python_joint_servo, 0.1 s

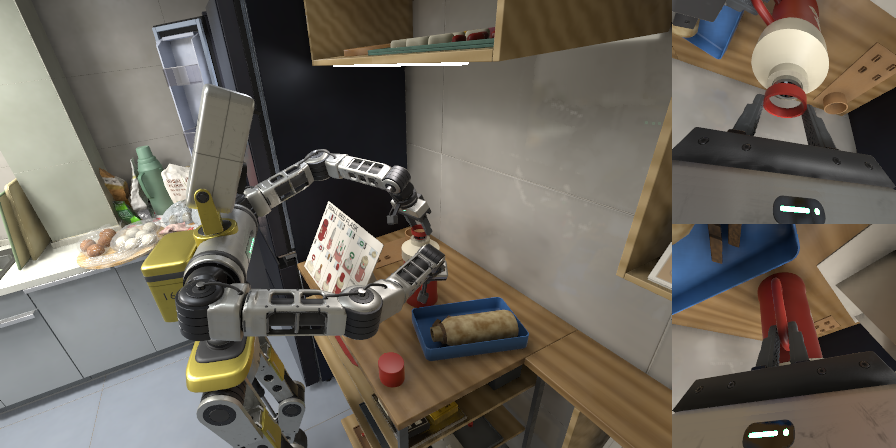R joints 79 6 -89 52 106 -52 -42, 577 88 962, 12 61 -79, -98 20 1, 14. L joints 107 27 -104 78 -100 82 -100, 597 176 1099, 39 21 -90, -47 88 0, 54. Torso joints 468. Base. Camera 302 -752 1630, 3 89 -46, 99 -9 -12
right.servo_j([1.376, 0.100, -1.551, 0.907, 1.847, -0.915, -0.728])
right.gripper.move(0.014)
left.servo_j([1.867, 0.464, -1.822, 1.365, -1.738, 1.426, -1.741])
left.gripper.move(0.054)
torso.move(0.468)
base.move(0.000, 0.000, 0.000)

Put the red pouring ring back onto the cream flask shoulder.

right.servo_j([1.376, 0.101, -1.552, 0.910, 1.845, -0.912, -0.725])
right.gripper.move(0.001)
left.servo_j([1.862, 0.465, -1.824, 1.368, -1.741, 1.421, -1.740])
left.gripper.move(0.044)
